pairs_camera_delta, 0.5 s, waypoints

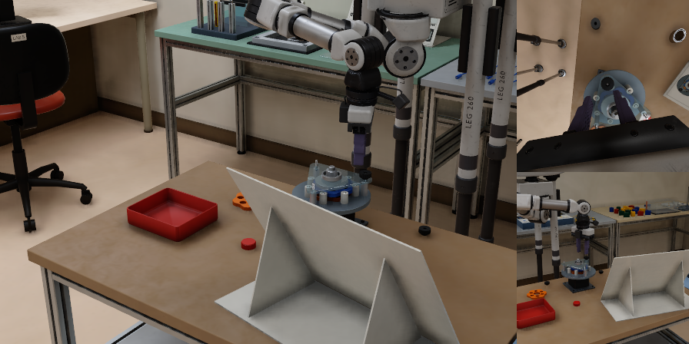R 217 -36 1665, 1 91 41, -20 40 -89, 38. Base. Camera 1591, -1 -92 -40

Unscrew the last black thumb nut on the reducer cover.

position x=+12 y=+18 z=-7 rotation rx=+0.0 ry=+9.4 rz=+4.2 | base forward=+0 left=+0 turn_left=+0.0
